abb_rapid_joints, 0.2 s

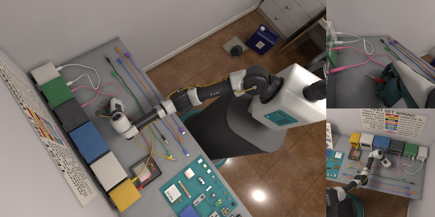R joints 30 37 45 -10 -92 145, 353 -696 10, 15 -40 -91, -93 -36 0, 0, tips 17 36 105, 19 58 107, 7 44 63, -10 41 57, -22 41 51. Torso joints 334. Base. Camera 591 -435 1118, -35 0 -94, -51 84 18
MoveAbsJ [29.8,36.7,45.0,-9.7,-92.0,145.2], vmax, fine, tool0;
g_MoveTo 0.4;
Set_thumb [17.2,35.8,104.8];
Set_index [18.8,58.2,107.1];
Set_middle [6.7,44.2,63.2];
Set_ring [-9.7,41.4,56.5];
Set_little [-21.8,41.4,51.4];
Set_torso [334.4];
Set_base [0.0,0.0,0.0];

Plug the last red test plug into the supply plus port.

MoveAbsJ [25.7,39.1,59.7,-7.0,-101.3,141.5], vmax, fine, tool0;
g_MoveTo 0.0;
Set_thumb [19.3,44.7,100.9];
Set_index [20.5,48.2,102.1];
Set_middle [6.7,44.6,63.1];
Set_ring [-9.8,41.7,55.9];
Set_little [-21.7,42.1,50.8];
Set_base [0.1,0.0,0.0];
